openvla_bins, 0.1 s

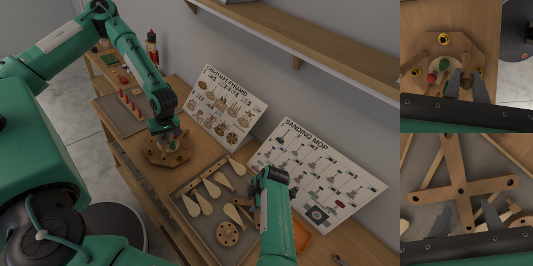R 212 281 756, -14 65 75, -6 75 -66, 52. L -148 31 761, -15 65 74, -88 25 -40, 20. Base. Camera 773, 14 -65 -74

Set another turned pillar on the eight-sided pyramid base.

128 128 128 128 128 128 121 128 130 130 128 128 128 0 128 128 128
